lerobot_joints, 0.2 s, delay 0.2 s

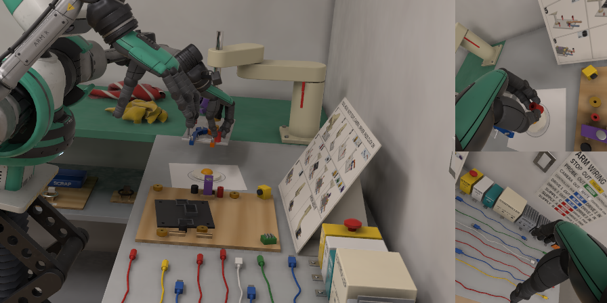R joints -28 93 86 96 92 -103 10, 396 -472 388, 0 0 -100, 100 0 0, 96, tips 15 -12 123, 21 106 124, 4 106 125, -13 107 122, -28 104 102. L joints 103 63 -84 128 -119 105 -80, 459 244 156, 0 0 -100, -75 -66 0, 5, tips 16 -36 124, 24 -56 125, 6 -55 125, -10 -42 56, -22 -42 51. Torso joints 229. Base. Camera 566 -1638 713, -4 95 -31, 99 7 8
{"right_j1.pos": -28.1, "right_j2.pos": 93.2, "right_j3.pos": 86.2, "right_j4.pos": 96.0, "right_j5.pos": 92.3, "right_j6.pos": -102.7, "right_j7.pos": 9.5, "right_grip.pos": 100, "right_thumb_x.pos": 14.9, "right_thumb_y.pos": -12.0, "right_thumb_z.pos": 123.1, "right_index_x.pos": 21.1, "right_index_y.pos": 105.6, "right_index_z.pos": 124.2, "right_middle_x.pos": 3.9, "right_middle_y.pos": 106.2, "right_middle_z.pos": 125.3, "right_ring_x.pos": -12.5, "right_ring_y.pos": 106.7, "right_ring_z.pos": 121.6, "right_little_x.pos": -28.2, "right_little_y.pos": 104.4, "right_little_z.pos": 102.2, "left_j1.pos": 102.5, "left_j2.pos": 63.3, "left_j3.pos": -84.3, "left_j4.pos": 128.0, "left_j5.pos": -119.2, "left_j6.pos": 105.3, "left_j7.pos": -80.5, "left_grip.pos": 5, "left_thumb_x.pos": 15.8, "left_thumb_y.pos": -35.7, "left_thumb_z.pos": 123.7, "left_index_x.pos": 24.1, "left_index_y.pos": -56.4, "left_index_z.pos": 125.3, "left_middle_x.pos": 5.8, "left_middle_y.pos": -55.0, "left_middle_z.pos": 125.2, "left_ring_x.pos": -10.0, "left_ring_y.pos": -42.4, "left_ring_z.pos": 56.0, "left_little_x.pos": -21.9, "left_little_y.pos": -42.0, "left_little_z.pos": 51.0, "t1.pos": 229.1, "forward.pos": 0.0, "left.pos": 0.0, "turn_left.pos": 0.0}

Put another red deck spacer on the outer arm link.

{"right_j1.pos": -28.2, "right_j2.pos": 93.3, "right_j3.pos": 86.2, "right_j4.pos": 96.0, "right_j5.pos": 92.3, "right_j6.pos": -102.7, "right_j7.pos": 9.5, "right_grip.pos": 100, "right_thumb_x.pos": 14.9, "right_thumb_y.pos": -11.9, "right_thumb_z.pos": 123.1, "right_index_x.pos": 21.1, "right_index_y.pos": 105.6, "right_index_z.pos": 124.3, "right_middle_x.pos": 3.9, "right_middle_y.pos": 106.2, "right_middle_z.pos": 125.3, "right_ring_x.pos": -12.6, "right_ring_y.pos": 106.7, "right_ring_z.pos": 121.6, "right_little_x.pos": -28.2, "right_little_y.pos": 104.3, "right_little_z.pos": 102.2, "left_j1.pos": 102.6, "left_j2.pos": 73.2, "left_j3.pos": -82.7, "left_j4.pos": 122.8, "left_j5.pos": -120.2, "left_j6.pos": 107.6, "left_j7.pos": -82.2, "left_grip.pos": 0, "left_thumb_x.pos": 16.8, "left_thumb_y.pos": -56.7, "left_thumb_z.pos": 115.4, "left_index_x.pos": 21.3, "left_index_y.pos": -44.3, "left_index_z.pos": 120.2, "left_middle_x.pos": 5.6, "left_middle_y.pos": -45.4, "left_middle_z.pos": 120.2, "left_ring_x.pos": -10.5, "left_ring_y.pos": -41.9, "left_ring_z.pos": 56.5, "left_little_x.pos": -21.4, "left_little_y.pos": -41.4, "left_little_z.pos": 51.3, "t1.pos": 229.1, "forward.pos": 0.0, "left.pos": 0.0, "turn_left.pos": 0.0}
